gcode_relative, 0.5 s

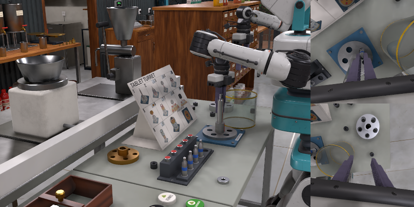R 358 -335 249, 0 0 -100, -26 -97 0, 54. L 374 -48 107, 0 0 -100, -38 -93 0, 9. Base. Camera -76 1468 614, 43 -85 -29, -89 -45 -2

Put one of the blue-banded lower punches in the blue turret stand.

T2 G91 G1 X-0.2 Y0.3 Z-19.1 A0.0 B0.0 C0.0 S0.0
